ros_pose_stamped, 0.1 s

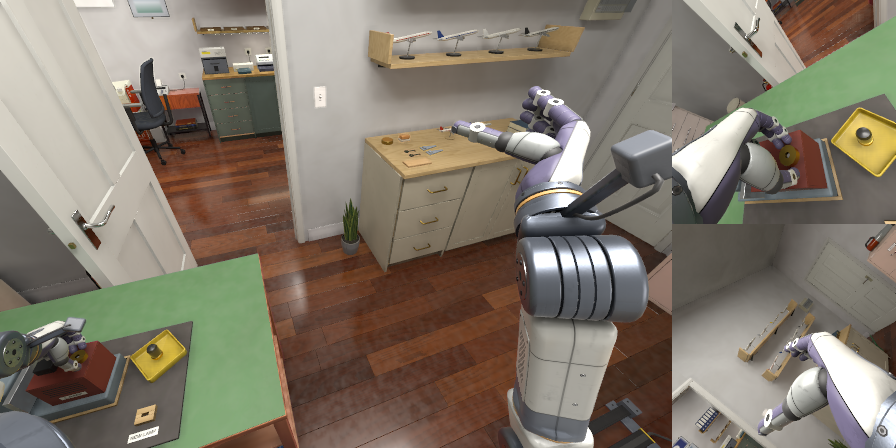R 540 -68 665, 73 66 17, 63 -75 20, 96, tips 15 -12 123, 21 106 124, 4 106 125, -13 107 122, -28 104 102. L 236 666 161, 0 -1 -100, -63 -78 0, 35, tips 15 -22 125, 24 -72 126, 6 -72 125, -10 -40 66, -21 -40 59. Base. Camera 131 25 779, 74 23 -63, 30 -96 0
right_pose: {position: {x: 0.5397, y: -0.0685, z: 0.6650}, orientation: {x: -0.573, y: -0.292, z: -0.739, w: 0.202}}
right_gripper: {position: 0.0960}
right_thumb: {thumb_x: 0.0149, thumb_y: -0.0120, thumb_z: 0.1231}
right_index: {index_x: 0.0211, index_y: 0.1057, index_z: 0.1242}
right_middle: {middle_x: 0.0039, middle_y: 0.1063, middle_z: 0.1253}
right_ring: {ring_x: -0.0126, ring_y: 0.1067, ring_z: 0.1216}
right_little: {little_x: -0.0281, little_y: 0.1044, little_z: 0.1022}
left_pose: {position: {x: 0.2357, y: 0.6656, z: 0.1605}, orientation: {x: 0.942, y: -0.335, z: 0.002, w: 0.003}}
left_gripper: {position: 0.0351}
left_thumb: {thumb_x: 0.0148, thumb_y: -0.0216, thumb_z: 0.1248}
left_index: {index_x: 0.0235, index_y: -0.0717, index_z: 0.1257}
left_middle: {middle_x: 0.0064, middle_y: -0.0717, middle_z: 0.1254}
left_ring: {ring_x: -0.0099, ring_y: -0.0402, ring_z: 0.0658}
left_little: {little_x: -0.0209, little_y: -0.0395, little_z: 0.0593}
base: {forward: 0.0000, left: 0.0000, turn_left: 0.000}

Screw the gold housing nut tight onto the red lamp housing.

right_pose: {position: {x: 0.5402, y: -0.0683, z: 0.6648}, orientation: {x: -0.573, y: -0.292, z: -0.739, w: 0.202}}
left_pose: {position: {x: 0.2367, y: 0.6659, z: 0.1605}, orientation: {x: 0.996, y: -0.084, z: 0.003, w: 0.002}}
left_gripper: {position: 0.0355}
left_thumb: {thumb_x: 0.0147, thumb_y: -0.0217, thumb_z: 0.1248}
left_ring: {ring_x: -0.0099, ring_y: -0.0404, ring_z: 0.0650}
left_little: {little_x: -0.0214, little_y: -0.0395, little_z: 0.0588}
base: {forward: -0.0001, left: 0.0001, turn_left: 0.000}
